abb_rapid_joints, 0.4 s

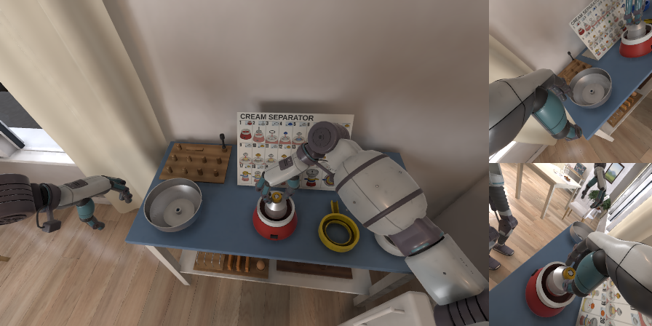R joints 31 54 -20 104 93 -83 -65, 547 -324 165, 0 4 -100, 3 100 4, 34, tips 21 31 153, 34 85 155, 9 85 154. L joints 81 67 -88 133 44 -55 48, 520 169 220, 0 0 -100, -87 50 0, 76, tips 21 -9 153, 34 -106 154, 9 -106 154. Torso joints 541. Base. Camera 147 -222 810, 65 -1 -76, -8 -99 -6
T_ROB_R: MoveAbsJ [31.2,54.0,-19.6,103.7,92.7,-82.7,-64.7], vmax, fine, tool0;
T_ROB_R: g_MoveTo 33.6;
T_ROB_R: Set_thumb [21.0,30.8,153.0];
T_ROB_R: Set_index [33.9,84.6,154.7];
T_ROB_R: Set_middle [8.7,85.1,154.4];
T_ROB_L: MoveAbsJ [80.9,66.6,-88.3,133.3,43.6,-55.1,48.2], vmax, fine, tool0;
T_ROB_L: g_MoveTo 76.2;
T_ROB_L: Set_thumb [21.0,-9.4,153.3];
T_ROB_L: Set_index [34.2,-105.8,154.5];
T_ROB_L: Set_middle [9.3,-106.3,154.4];
Set_torso [541.3];
Set_base [0.0,0.0,0.0];

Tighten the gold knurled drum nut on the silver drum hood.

T_ROB_R: MoveAbsJ [30.6,54.1,-19.3,104.2,92.4,-81.9,-63.5], vmax, fine, tool0;
T_ROB_R: g_MoveTo 18.3;
T_ROB_R: Set_thumb [21.1,40.1,153.0];
T_ROB_R: Set_index [33.9,78.6,154.7];
T_ROB_R: Set_middle [8.7,75.7,154.4];
T_ROB_L: g_MoveTo 77.0;
T_ROB_L: Set_thumb [21.1,-9.2,153.3];
T_ROB_L: Set_index [34.2,-106.0,154.5];
T_ROB_L: Set_middle [9.3,-106.4,154.4];
